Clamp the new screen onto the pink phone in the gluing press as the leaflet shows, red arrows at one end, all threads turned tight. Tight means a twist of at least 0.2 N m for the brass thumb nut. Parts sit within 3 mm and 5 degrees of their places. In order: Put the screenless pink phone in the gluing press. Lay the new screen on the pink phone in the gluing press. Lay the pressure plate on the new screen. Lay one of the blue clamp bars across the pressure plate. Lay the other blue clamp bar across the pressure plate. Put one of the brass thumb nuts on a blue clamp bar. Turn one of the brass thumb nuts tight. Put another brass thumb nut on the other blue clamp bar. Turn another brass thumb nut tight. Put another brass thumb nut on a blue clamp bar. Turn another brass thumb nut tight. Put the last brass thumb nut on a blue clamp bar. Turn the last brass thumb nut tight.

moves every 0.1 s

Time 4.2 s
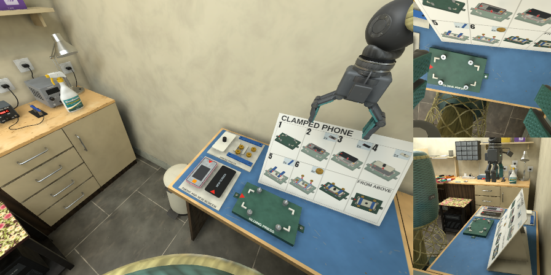C541 R588574343500600500581500442112e611473234 E537540

hold
B498500505
B495500518
R498500500 B490500535
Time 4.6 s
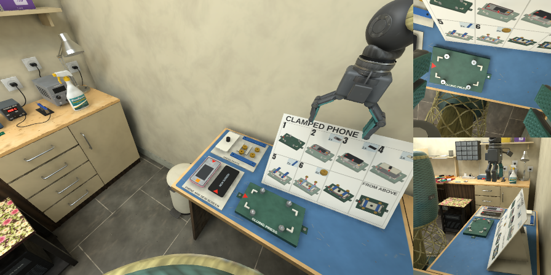C541 R588574343500600501581501442112e612473233 E537540

R497500501 B485499550
R497499501 B482499561
B480499566
B480499565
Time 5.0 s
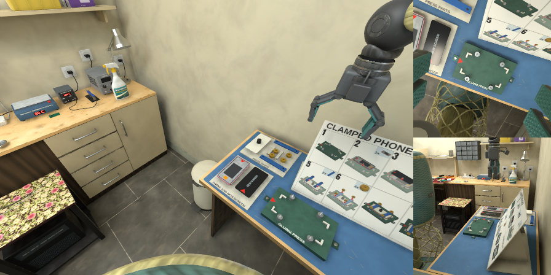C541 R588574344500600500581500442112e612473232 E537540

R500500500 B482499560
B486499549
B490500533
R502500499 B495500516
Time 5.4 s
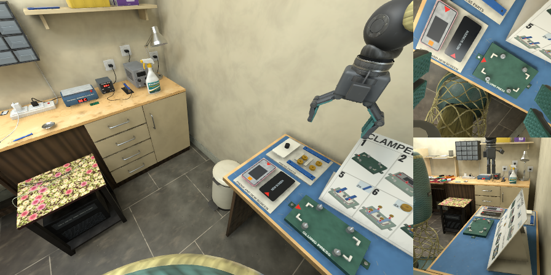C541 R588574344500600500581500442112e611473233 E537540

R503500498
hold
hold
hold
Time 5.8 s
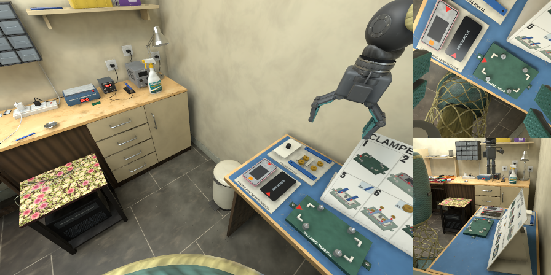C541 R588574343500600500581500442112e611473234 E537540

hold
hold
hold
hold
E499500
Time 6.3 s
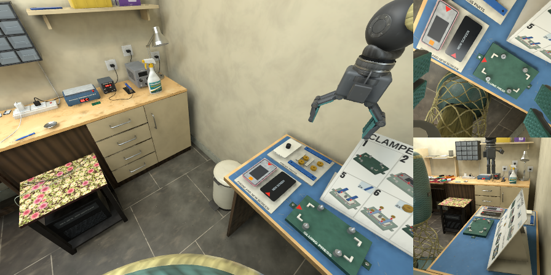C541 R588574343500600500581500442112e611473234 E537540

E486502
E459506
E426512
E399516
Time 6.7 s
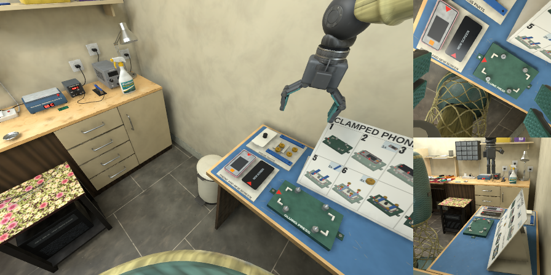C543 R564573358500600500591500458112e608472254 E526542

E388517
E397516
E425511
hold
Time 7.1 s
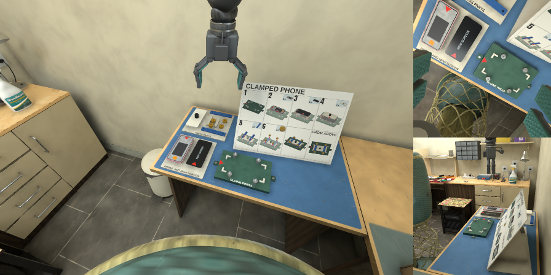C546 R506572372500600500600500498112e587471295 E502545

hold
hold
hold
hold
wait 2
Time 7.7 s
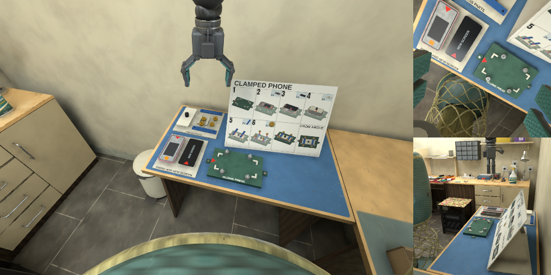C547 R500572372500600500600500502112e585471298 E500546

R491513501500502500472
R482528502500503500500
R473543503499504499500e469508522
R468550504500506499500e462511527
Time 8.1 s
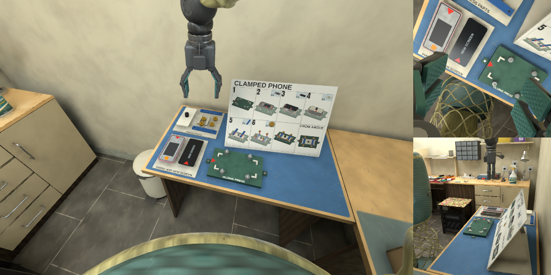C547 R494582373500600500600500498084e576472303 E500546

R466553504500507500500
R466552504500506501500
R467553504501506501500e457518525
R466553504501506500500e456521524
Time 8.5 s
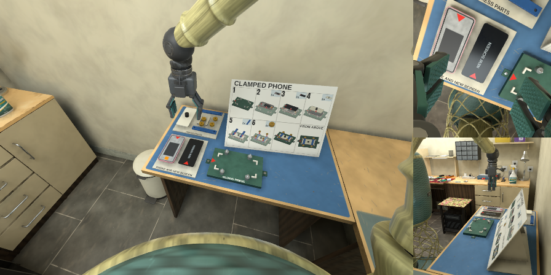C547 R479606374500600499599500488084e557479315 E500546

R466553504501506500500e455524524
R467552504501506501500
R471550504501506501500
R476547503500505500500
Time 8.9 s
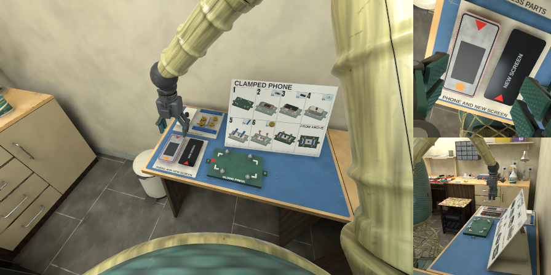C547 R465628376500600500598500479084e538490324 E500546

R482538502500503500500
R490529501501502501500e484517511
R496515501
R499505500
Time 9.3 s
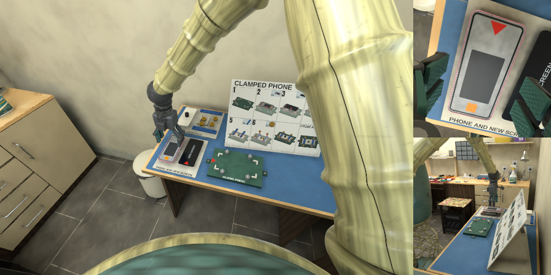C547 R460641376500600500597500476084e530498329 E500546

hold
hold
R501509499
R501519498
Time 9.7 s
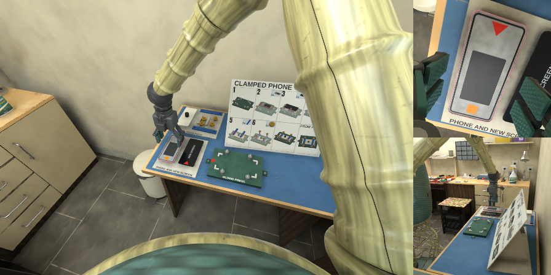C547 R460642376500600500597500476084e529498330 E500546

R500521499
R500516500
R501511500
R500507500
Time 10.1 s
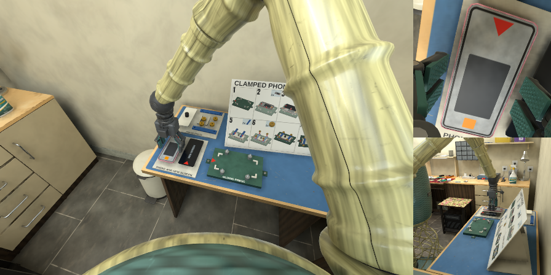C547 R460650376500600500597500476084e526503332 E500546

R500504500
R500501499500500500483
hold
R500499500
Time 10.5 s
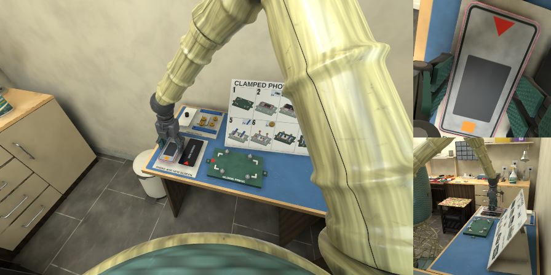C547 R460651376500600500597500476074e526503332 E500546

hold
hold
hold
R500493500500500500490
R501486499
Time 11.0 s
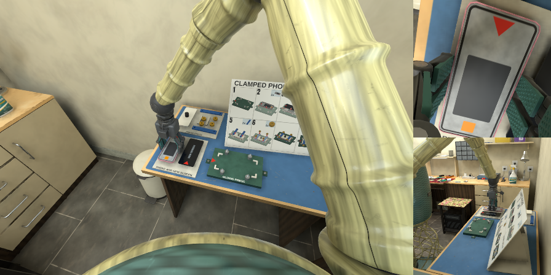C547 R460650376500600500597500476074e526502331 E500546

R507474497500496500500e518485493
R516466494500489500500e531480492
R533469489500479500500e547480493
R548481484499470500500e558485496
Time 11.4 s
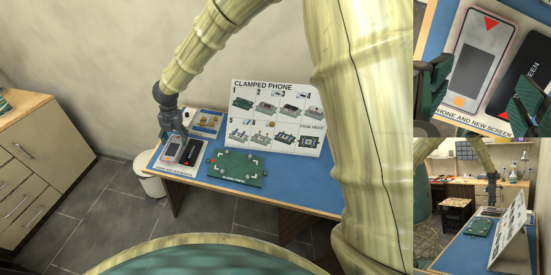C547 R468638374500600501600500492073e539494328 E500546

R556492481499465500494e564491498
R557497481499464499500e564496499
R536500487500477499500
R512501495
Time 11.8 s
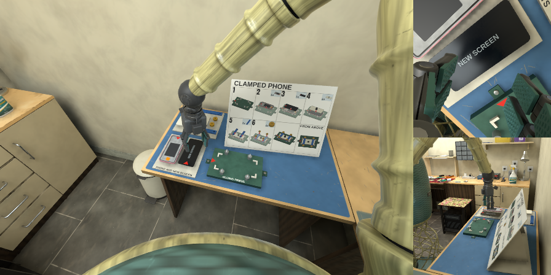C547 R489636367499600501593500538067e562491327 E500546

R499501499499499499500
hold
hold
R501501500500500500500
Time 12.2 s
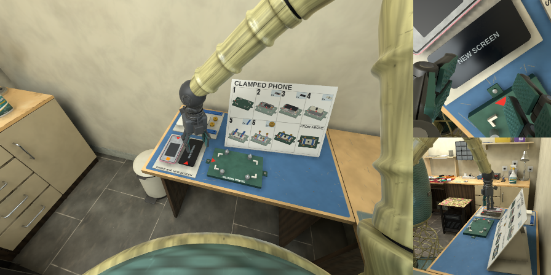C547 R489636367500600500592500538067e562492327 E500546

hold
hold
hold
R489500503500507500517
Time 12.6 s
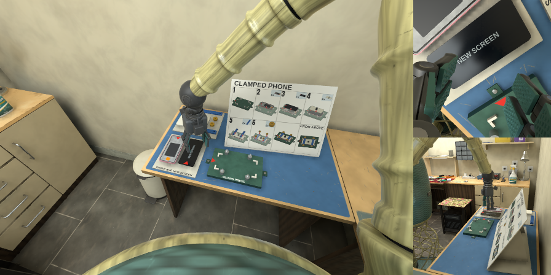C547 R489636367500600500592500538067e562492328 E500546

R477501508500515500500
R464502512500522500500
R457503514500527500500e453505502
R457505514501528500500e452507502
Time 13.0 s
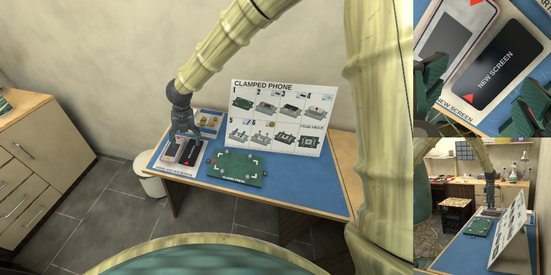C547 R475637371500600500600500508084e547493328 E500546

R461507513501525500500
R471509509500518500500
R482510506500512500500
R492506503501506501500
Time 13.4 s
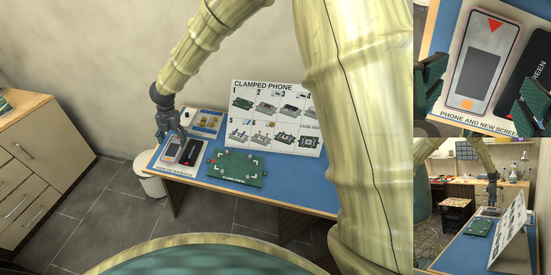C547 R462641375501600499598499479084e531497329 E500546

hold
hold
hold
R500511500
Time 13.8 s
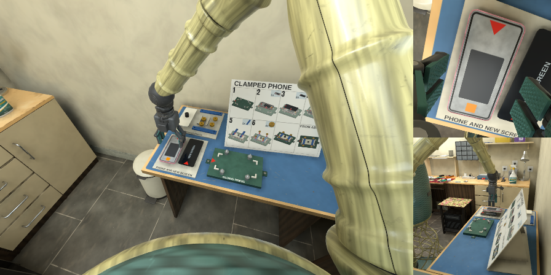C547 R462641375500600500598500478084e530497329 E500546

R500520499
R500521499
R500516500
R500511500
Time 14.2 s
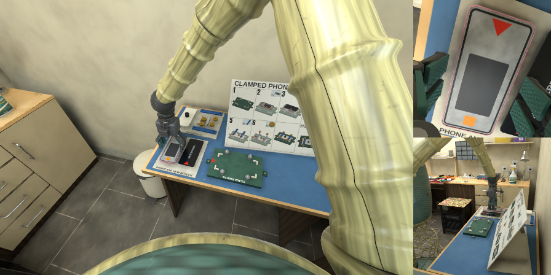C547 R462649375500600500598500478084e527501331 E500546

R500508499
hold
R500501500500500500479
hold
